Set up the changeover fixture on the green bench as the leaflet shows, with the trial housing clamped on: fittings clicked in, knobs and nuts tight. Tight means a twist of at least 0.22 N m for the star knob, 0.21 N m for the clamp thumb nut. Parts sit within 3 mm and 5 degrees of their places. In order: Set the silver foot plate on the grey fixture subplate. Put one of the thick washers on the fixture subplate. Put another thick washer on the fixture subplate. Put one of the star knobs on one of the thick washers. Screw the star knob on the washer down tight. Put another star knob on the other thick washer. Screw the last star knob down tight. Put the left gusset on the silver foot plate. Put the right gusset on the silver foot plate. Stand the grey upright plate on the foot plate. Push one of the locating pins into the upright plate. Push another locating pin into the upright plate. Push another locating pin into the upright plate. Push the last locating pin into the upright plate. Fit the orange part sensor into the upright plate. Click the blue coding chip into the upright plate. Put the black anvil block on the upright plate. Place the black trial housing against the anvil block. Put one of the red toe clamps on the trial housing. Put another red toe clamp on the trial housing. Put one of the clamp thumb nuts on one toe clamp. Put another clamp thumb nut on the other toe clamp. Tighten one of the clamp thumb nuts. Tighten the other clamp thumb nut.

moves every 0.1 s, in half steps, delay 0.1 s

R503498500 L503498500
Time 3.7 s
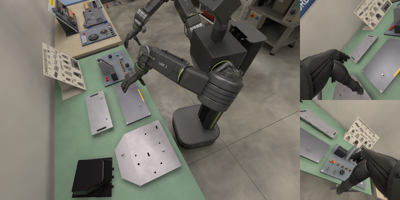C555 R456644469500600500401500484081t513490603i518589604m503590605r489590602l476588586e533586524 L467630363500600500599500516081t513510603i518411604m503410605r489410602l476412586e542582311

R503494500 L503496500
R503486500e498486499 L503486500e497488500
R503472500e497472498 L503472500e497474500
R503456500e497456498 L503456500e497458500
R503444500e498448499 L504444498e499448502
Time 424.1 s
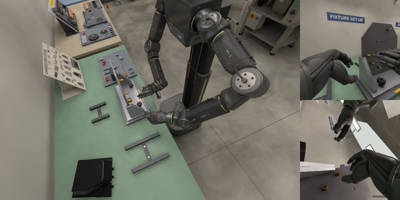C555 R468663372408497461529427438034t512511606i518571607m504544594r492534556l482533550e489653474 L482665343444562556583546532030t512482604i520439606m505439606r492466556l482467550e576597329

Ri495512497m501497477
Ri497504498
Rm500500495
hold
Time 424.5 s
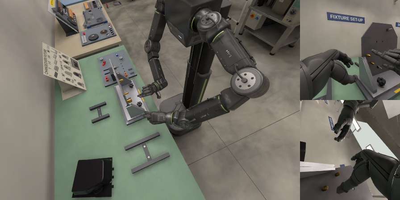C555 R468663372408497461529427438060t513490603i513587605m505537564r492534556l482533550e489653474 L482665343444562556583546532030t512482604i520439606m505439606r492466556l482467550e576597329

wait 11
R497500515505498496500t500509501i500496500
R489500529510494490500t500515501i500490500
R480502549517490483500t500516501i500489500
R473502566523486477500t500513500
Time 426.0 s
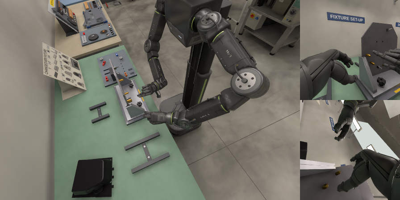C555 R468663373408500460528428436049t513497604i513580606m505537563r492534556l482533550e488653476 L482665343444562556583546532030t512482604i520439606m505439606r492466556l482467550e576597329

R467502577529484474500t500506500i500493499
R467502582530484472500t500504500i500496500e448486611
R465502581528484471500t500503500i500498500
R466502579528484471500t500510500i500493500m500500498r500500499l500500499
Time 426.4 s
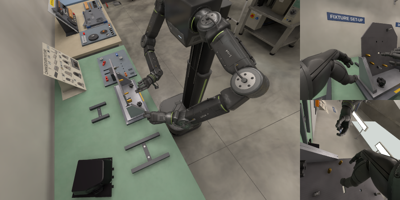C555 R462665384413520454523435428032t513509604i513570605m505537563r492534556l482533550e480653494 L482665343444562556583546532030t512482604i520439606m505439606r492466555l482467550e576597329

R466502579531484470500t500502500i500497500m500500499r500501500l500499500
R466502579531482470500t500498500i499500500r500501500l500500501e444446590
R466502579531482470500i500503500m500500501r500500501l500500501e438432584
R463502579529484469500e437422575
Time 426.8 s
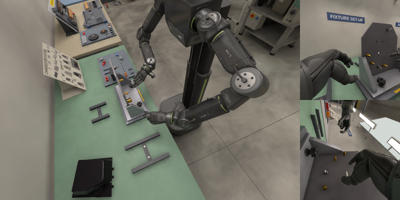C555 R457666397423542452520445419026t513513604i513567605m505537562r492534555l482533550e472647510 L482665343444562556583546532030t512482604i520439606m505439606r492466556l482467550e576597329

R463504579531484470500
R463504579531484470500
R463506579532484469500
R462504578532484469500
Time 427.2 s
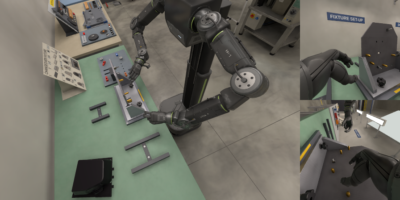C555 R451668410437562454520456412030t513510604i513569605m505537562r492534556l482533550e462634523 L482665343444562556583546532030t512482604i520439606m505439606r492466555l482467550e576597329

R462504578532484469500
R460506577532484469500
R460508577532484469500
R460510577532484469500
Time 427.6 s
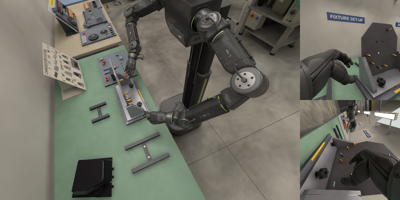C555 R446669423453580462522469408030t513510604i513569605m505537562r492534556l482533550e454616531 L482665343444562556583546532030t512482604i520439606m505439606r492466556l482467550e576597329

R457514578532484469500
R458516576532486469500
R457516570531488473500
R459514564528490478500e477386432
